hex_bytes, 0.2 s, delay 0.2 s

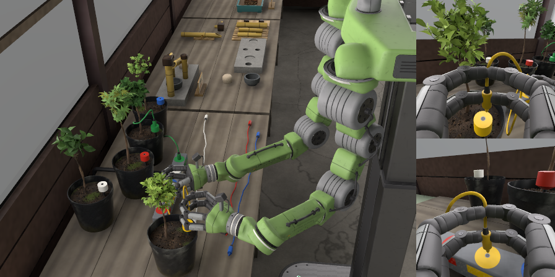R -195 1048 1291, -96 0 -26, -26 0 96, 0, tips 18 -6 131, 18 6 132, -18 11 129, -18 -11 129. L -106 926 1044, -86 0 51, 51 0 86, 0, tips 18 8 133, 18 -4 132, -18 -9 129, -18 13 129. Base. Camera 1969, -2 56 83, 100 4 0

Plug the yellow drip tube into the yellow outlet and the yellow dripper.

7CD8128127FF819882FFF8008008008008008008008008008008008007B17DD7FD7E381B83FFFF800800800800800800800800800800800800800800800
